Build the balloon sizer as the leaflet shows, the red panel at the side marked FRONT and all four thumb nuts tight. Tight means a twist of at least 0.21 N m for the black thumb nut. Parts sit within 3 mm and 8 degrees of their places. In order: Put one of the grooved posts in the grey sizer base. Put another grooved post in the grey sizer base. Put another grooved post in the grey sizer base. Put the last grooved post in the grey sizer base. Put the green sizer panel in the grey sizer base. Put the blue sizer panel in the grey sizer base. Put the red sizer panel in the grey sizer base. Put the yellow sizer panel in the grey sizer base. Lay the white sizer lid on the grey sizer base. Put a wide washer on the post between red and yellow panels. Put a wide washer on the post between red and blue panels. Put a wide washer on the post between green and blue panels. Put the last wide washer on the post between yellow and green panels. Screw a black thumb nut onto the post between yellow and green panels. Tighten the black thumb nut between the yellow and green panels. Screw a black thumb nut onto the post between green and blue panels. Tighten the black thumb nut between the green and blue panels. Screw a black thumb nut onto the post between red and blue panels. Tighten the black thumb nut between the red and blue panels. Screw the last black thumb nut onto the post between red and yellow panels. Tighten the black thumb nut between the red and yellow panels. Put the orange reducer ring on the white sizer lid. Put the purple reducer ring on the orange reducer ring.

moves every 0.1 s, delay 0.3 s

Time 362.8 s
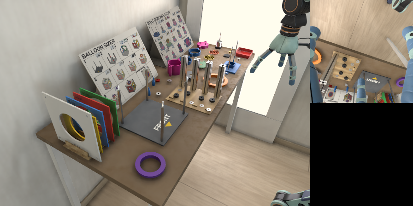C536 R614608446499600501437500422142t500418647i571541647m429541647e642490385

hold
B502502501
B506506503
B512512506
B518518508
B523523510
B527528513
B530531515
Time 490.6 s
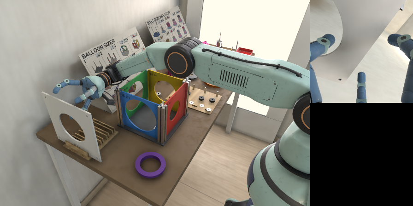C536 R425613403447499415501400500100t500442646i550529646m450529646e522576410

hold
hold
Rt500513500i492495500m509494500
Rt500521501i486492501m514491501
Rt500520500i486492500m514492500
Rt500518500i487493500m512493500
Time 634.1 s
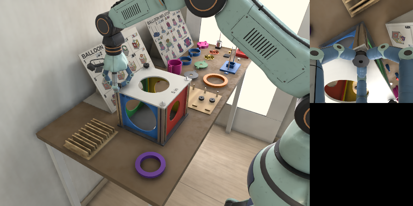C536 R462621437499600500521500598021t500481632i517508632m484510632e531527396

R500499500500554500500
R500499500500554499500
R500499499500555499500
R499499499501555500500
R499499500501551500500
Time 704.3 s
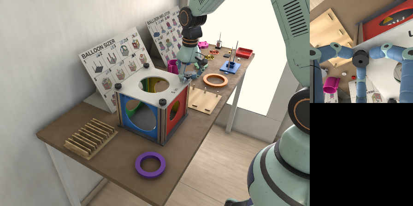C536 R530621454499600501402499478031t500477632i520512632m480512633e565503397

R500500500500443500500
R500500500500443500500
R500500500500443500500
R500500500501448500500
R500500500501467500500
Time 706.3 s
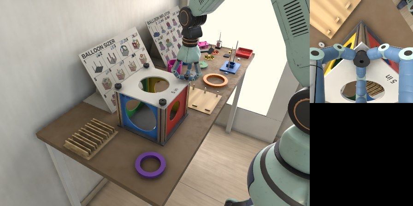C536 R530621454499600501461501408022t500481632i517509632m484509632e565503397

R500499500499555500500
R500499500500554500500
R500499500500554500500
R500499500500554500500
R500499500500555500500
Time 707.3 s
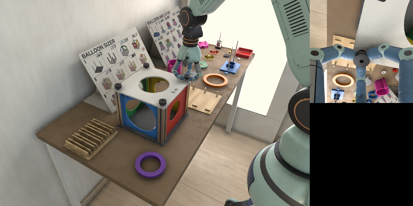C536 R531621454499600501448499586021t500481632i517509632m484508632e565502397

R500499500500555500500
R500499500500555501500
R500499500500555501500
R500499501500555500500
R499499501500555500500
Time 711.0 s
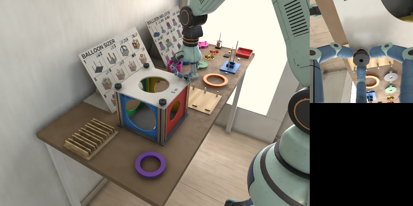C536 R530620454499600501462499592031t500476632i521512633m480512633e565502396

R499500500500443500500
R500500500500443500500
R500500500500444500500
R500500500500444500500
R500500500500444500500
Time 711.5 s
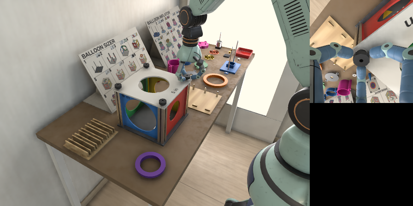C536 R530620454499600501400499499031t500476632i521512633m480512633e565502397

R500500500501444500500
R500500500501444500500
R500500500500443500500
R500500500500443499500
R500500500501444500500
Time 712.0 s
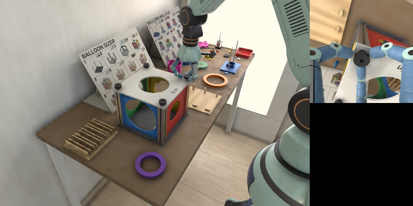C536 R530620454499600501454500411031t500476632i521512633m480512633e565502396

R500500500500457500500
R500500500500479500500
hold
hold
hold
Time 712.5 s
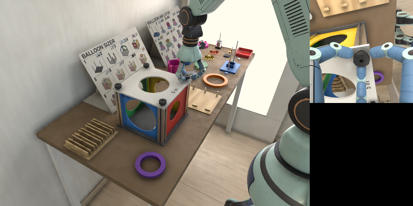C536 R530621454499600501535501406031t500476632i521512633m480512633e565503397

R501500500500502500500t500505500i495497500m505497500
R500500500500504500500
R500501500500510500500m505497500
R500501500500518500500t500501500i499500499m500500499
R500500500500529500500t500501499i495498497m504497497
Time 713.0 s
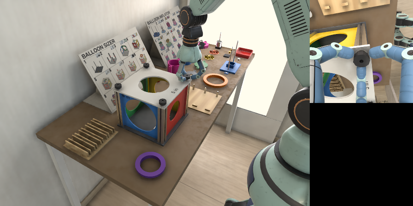C536 R530621454499600501533501406027t500479632i519511633m481511633e565502397

R500500500500541500500t500503497i492497495m507495495
R500500500500549500500t500505496i490496494m509494494
R500500500500553500500m509494494
R500500501500554500500
R500499501499554500500t500504498
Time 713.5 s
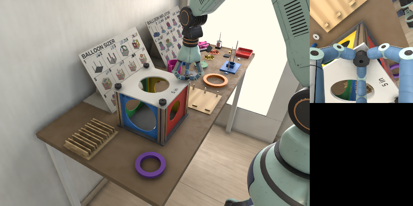C536 R530621454499600501480501402022t500481632i517509632m483510632e565502396

R500499500499554501500
R500500501500555500500
R500499501500556500500
R500499501500555500500
R500500501500555500500
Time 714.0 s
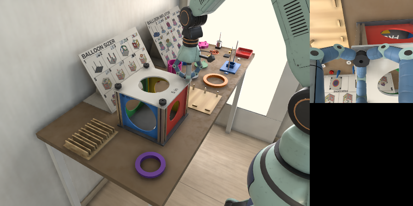C536 R530621454499600501403499477022t500481631i517509632m484510632e565503397

R500499500500554500500
R500499500500554501500
R501500500500555501500
R501499500500555500500
R500499500499555500500
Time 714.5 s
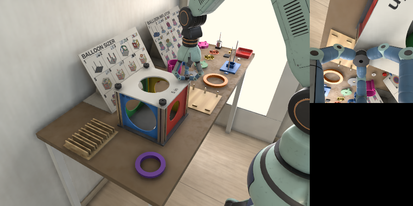C536 R530621454499600501432499573022t500481632i517509632m484509632e565503397

R500499500500555501500
R501499500500554501500
R500499500500555500500
R500499500500555500500
R500499500500555500500
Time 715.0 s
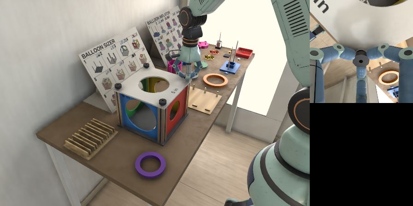C536 R530621454499600501520499598022t500481632i517509632m484509632e565503397

R500499500500555500500
R500499500500555500500
R500499500500555501500t500505497m508494495
R500499500500555501500
R500499500500554500500
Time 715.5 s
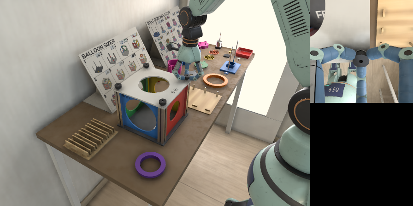C536 R530621454499600501597500522022t500481632i517509632m484509632e565503397

R500499500500555500500
R499499500500552500500
R499499500500532500500
hold
hold
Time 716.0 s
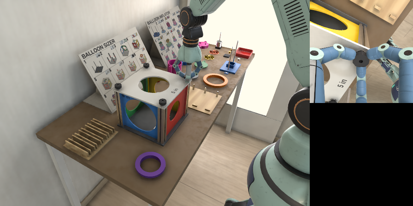C536 R531621454499600501569502428022t500481632i517509632m484509632e565502397

hold
R500499500500497500500t500502499i495499498m504497498
R500499500500493500500t500501500i499500500m501500500
R499499500500481500500t500498500i502501500m498501500
R499500500500468500500t500496500i503501500m497502500
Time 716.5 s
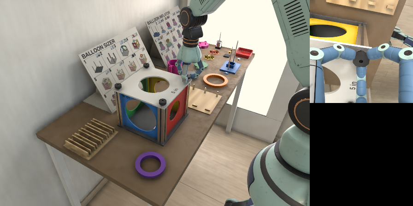C536 R531621454499600501562502422022t500481632i517509632m484509632e565502397

R500500500500455499500i503501499
R501500500500447499500
R500500500500444500500i501501500m499501500
R500500500500444500500
R500500500500443500500
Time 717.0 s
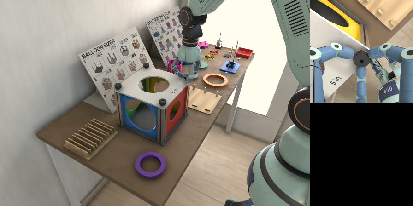C536 R530621454499600501595501469029t500477632i520511632m480511633e565503397

R500500500500444500500
R500500500500443500500
R500500500500443500500
R500500500500444500500
R500500500500444500500
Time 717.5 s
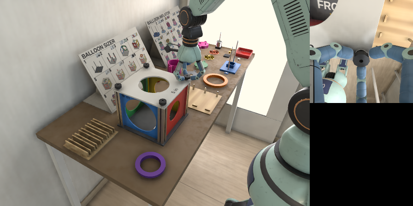C536 R530621454499600501572500569031t500476632i520511632m480512633e565503397

R500500500500444500500
R500500500500444500500
R500500500500443500500
R500500500500444500500
R500500500501444500500
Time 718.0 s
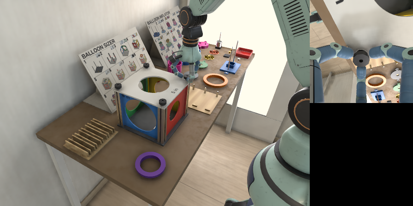C536 R530621454499600501473499596031t500476632i520511632m480512633e565503397

R500500500501443500500
R500500500500443499500
R500500500500444499500
R500500500500443500500
R500500500500443500500
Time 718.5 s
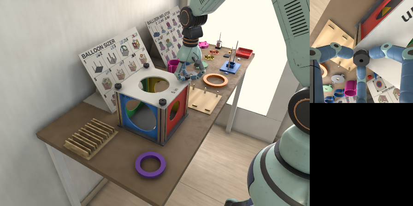C536 R530621454499600501401499511031t500476632i520511632m480512633e565502397

R500500500501444500500
R500500500501443500500
R500500500500443500500
R500500500500444499500
R500500500500444499500
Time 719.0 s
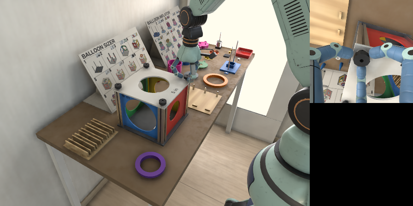C536 R530621454499600501436500423031t500476632i520511632m480512633e565502397

R500500500500448500500
R500500500500467500500
hold
hold
hold
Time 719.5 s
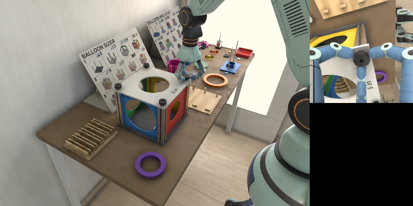C536 R530621454499600500533501406031t500476632i520511632m480512633e565503397

R500500500500501501500t500505500i496498500m505497499
R500501500500504501500
R501501500500510500500i496498501m505497500
R500501500500517500500t500499500i499500500m501500500
R500500500500529500500t500501499i497499498m504498498
R500500500500541500500t500504497i493497495m507496495
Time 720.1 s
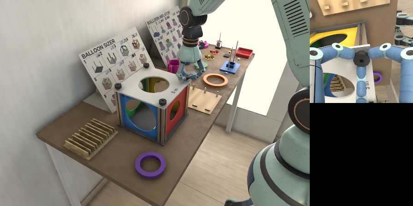C536 R530621454499600501530501404024t500480632i518510633m483510633e565503397

R500500500500549500500t500506497i492496494m508494494
R500500500500553500500i491496495
R500500500500554500500m507494495
R500499500499555500500
R500499501499555500500
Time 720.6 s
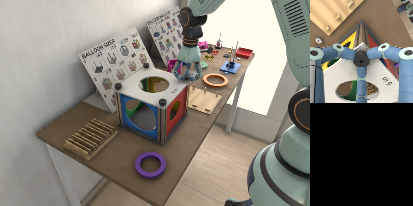C536 R530621454499600501460501408022t500481631i517509632m484510632e565503397

R500500501500555500500m507494495
R500500501500554500500
R500499501500554501500
R500499501500555501500
R500499501500556500500
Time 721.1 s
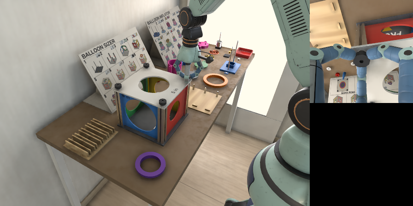C536 R530621454499600501402500478022t500481632i517508632m484510632e565503397

R500500501500554500500
R500500501500555500500
R500499501500555501500
R500499501500554501500
R500499500500555500500
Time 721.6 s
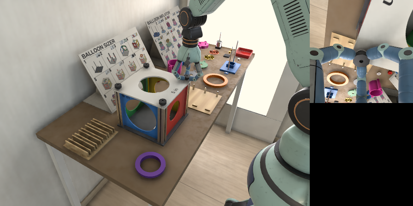C536 R530621454499600501440499580022t500481632i517508632m484510632e565503397

R500499500499555500500
R501499500500555501500
R501499500500554500500i492498495m507493495
R500499500500554500500
R500499500500554500500
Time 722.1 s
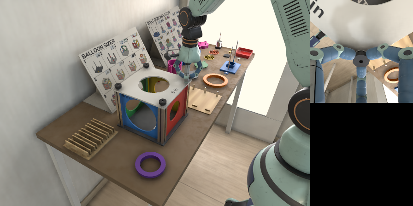C536 R530621454499600501540500592021t500480632i516508632m484509632e565503397

R500499500500554500500
R500499500500555500500
R500499500500555500500
R500499500500555500500
R500499500500554500500
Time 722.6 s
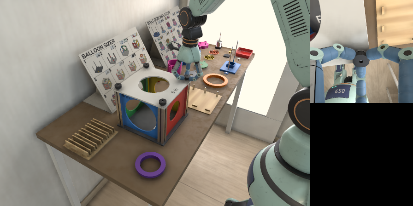C536 R530621454499600501597501523022t500480632i516508632m483509632e565503397

R500499500500551500500
R500499500500532500500
R499499500500511500500
Ri494498497m506494496
Rt500504498i495499497m505495496
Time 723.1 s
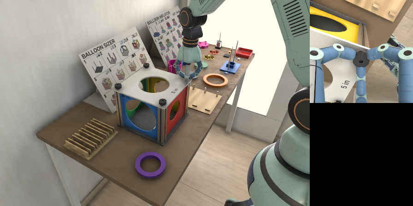C536 R531621454499600500570501429022t500480632i516509632m483509632e565503397

Rt500503498i496499498m504496497
R500499500500497500500t500501499i498499499m502498499
R500499500500493500500t500499500i501500500m499500500
R500500500501482500500t500497500i502501500m498501500
R500500500501468500500t500496500i503501500m497502500
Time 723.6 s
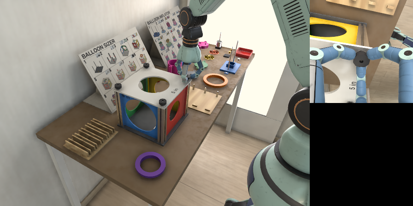C536 R530621454499600500564501423022t500480632i516509632m483509633e565503397

R500500500500456500500t500497500
R500500500500448500500t500499500
R500500500500445499500i501501500
R500500500500443499500
R500500500500443500500i501501500
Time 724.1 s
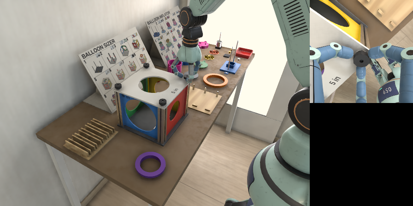C536 R530621454499600501595502469030t500476632i519510633m480511633e565503397

R501500500500443500500
R501500500500444500500
R500500500500444500500t500500501
R500500500500443500500
R500500500500443500500
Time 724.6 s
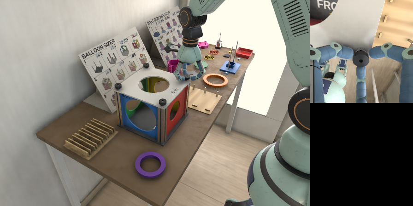C536 R530621454499600501564500577031t500476632i521511633m479511633e565503397

R500500500500443500500
R500500500500444500500
R500500500500445500500
R500500500500444500500
R500500500501444499500
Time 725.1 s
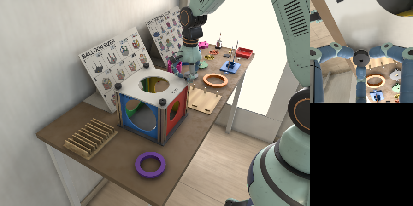C536 R530621454499600501462499592031t500476633i521511633m479511633e565503397

R500500500501444499500
R499500500500444500500
R500500500500443500500
R500500500500444500500
R500500500500443500500
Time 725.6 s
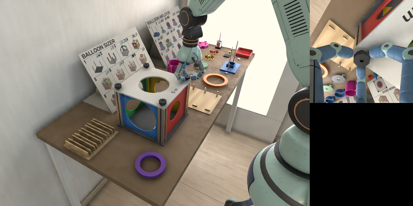C536 R530621454499600501401499510031t500476633i521511633m479511633e565503397

R500500500500443499500
R500500500501444499500
R500500500501443500500
R500500500500444500500
R500500500500445500500
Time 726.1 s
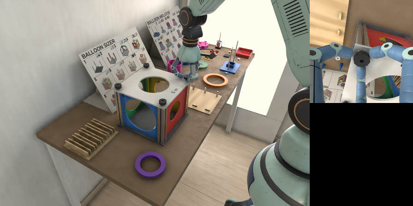C536 R530621454499600501444500417031t500476633i521511633m479511633e565503397

R500500500500447500500
R500500500500467500500
hold
R500500500500499500500
hold
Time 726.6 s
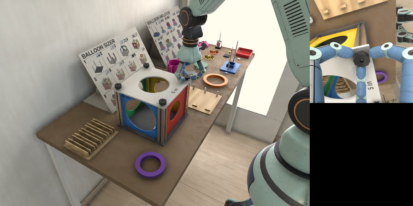C536 R530621454499600501533501406031t500476633i521511633m479511633e565503397

Rt500505500i495498500m505498500
R500500500500501500500
R500501500500504500500t500505500m505497500
R500501500500510500500t500504500i500500499m500500499
R500501500500517500500t500501498i496498497m505497496
R500501500500527500500t500504496i491495495m509494494
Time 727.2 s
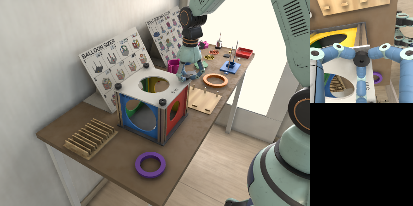C536 R530621454499600501532501405024t500480633i518510633m482510634e565503397

R500500500500537500500t500506495i488493493m512492492
R500499500500546500500m511493493
R500499501500552500500i490495494
R500499501500554500500
R500499500500555500500
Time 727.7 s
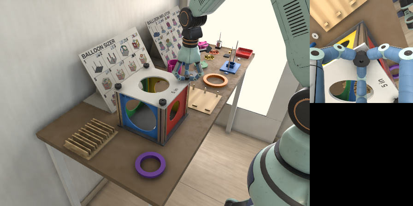C536 R530621454499600501473501404021t500481632i517509632m484510632e565503397

R500499500500555501500m509493494
R501499500500555501500
R501499500499554500500
R500499500499554500500
R500499500500555500500
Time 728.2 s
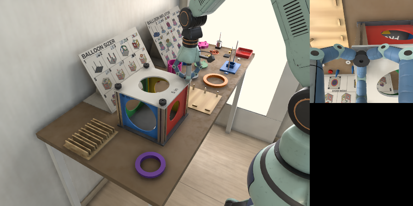C536 R530621454499600501406499465021t500481632i517509632m484510632e565503397

R500499500500555500500
R500499500500554501500
R500499500500554501500
R500499500500554500500
R500499500500553500500
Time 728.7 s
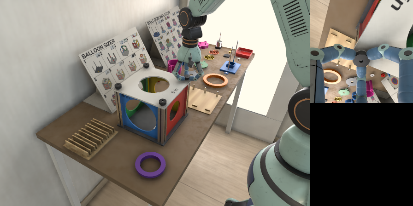C536 R530621454499600501423499563021t500481632i516509632m484509632e565503397

R500499500500544500500
R500499500500533500500
R500499500500528501500
R500499500500528501500
R499499500500528500500
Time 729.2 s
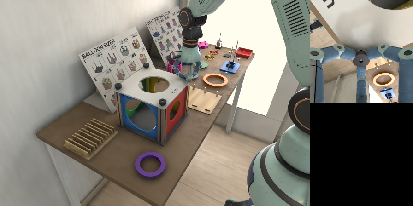C536 R530621454499600501503499600021t500481632i517508632m484510632e565503397

R499499500500527500500i488497493m508492494
R499499501500520500500
R499499501500513500500
R499499501500510500500
R499499501500509500500i488498493m507491494
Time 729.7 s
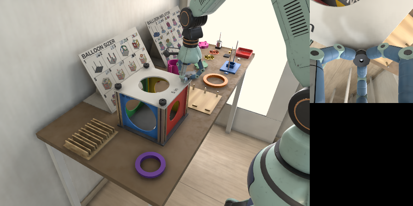C536 R531621454499600501554500584021t500481632i517507632m485510632e565503397

R499499501500509500500
R499499501500509500500
R499499501500509500500
R500499501500510500500
R500499501500510500500
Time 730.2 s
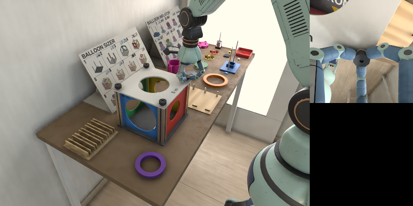C536 R530621454499600501567500574021t500481632i517507632m484509632e565503397

R500499501500509500500i487500493
R500500501500509500500
R500500500500511500500
R501499500500518500500i488501494m508490494
R501499500500524500500
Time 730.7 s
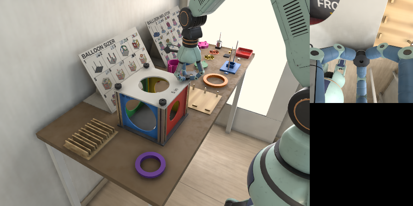C536 R530621454499600501580500560021t500481632i516506631m484510632e565503397

R500500500500527500500
R500500499500527500500i488502494m507488493
R501499499500520501500
R500499499500513501500i487504494m506486493
R500500499500511500500
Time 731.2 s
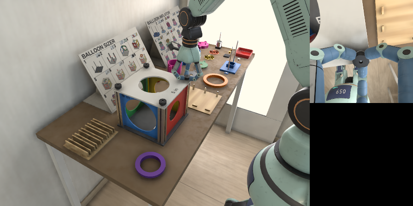C536 R530621455499600501598500522020t500482631i517505631m485512632e564503397

R500500499500510500500
R500500500500497500500i487505495m506485493
hold
hold
hold
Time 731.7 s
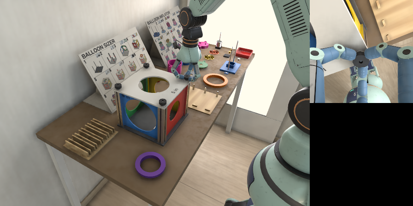C536 R530621455499600501600501509020t500482632i516506631m484511632e565503397

hold
R500499499t500504498i493500497m506493496
R500498499t500501499i498501499m501498499
R500496499t500498500i501501500m499500500
R500493500t500496500i502503500m497501500
R500489500t500494500i505505500m494502500
R500488500t500493500i507507500m492503499
R500490500i505505501m494502500
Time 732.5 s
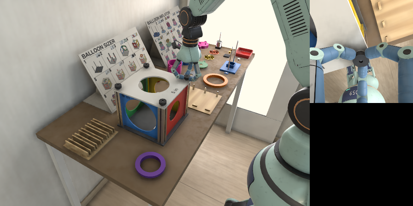C536 R530621454499600501599501511023t500480632i518506632m483512633e565503397

R500493500m497501500
R500496501t500499501i501502500
hold
Ri500501500
hold
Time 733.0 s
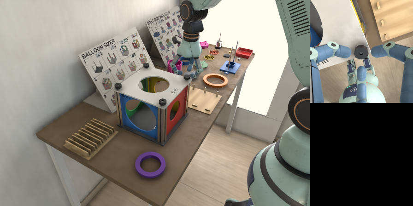C536 R530615454499600501599501511039t500472632i524513633m476515633e566501394

Rt500495501i505503502m495502502
R504499505t500492508i512507513m488506513
R509498512t500476513i523513513m477513513
R517498523t500469511i531518510m469518510
R524498532t500463506i534519503m466520503
R528502538t500472502
